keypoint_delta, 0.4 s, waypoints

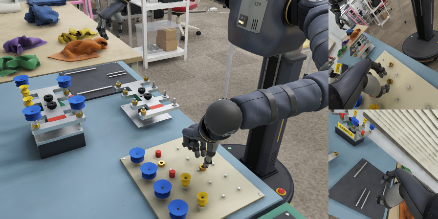R -213 365 1188, 1 100 0, -87 0 -49, 37, tips 15 21 124, 24 72 125, 6 73 125, -10 40 66, -21 39 59. L 107 506 587, -1 100 0, 25 0 -97, 26, tips 15 -26 124, 23 -67 126, 7 -67 125, -10 -41 66, -22 -40 59. Base. Camera 547, 0 52 85, 100 -1 0

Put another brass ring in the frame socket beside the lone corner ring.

R500500500504500502496500498t500500500i500500500m500500501r500500500l499500500 L501528501502499493500500502t500500500m500500500r500500500l500500500
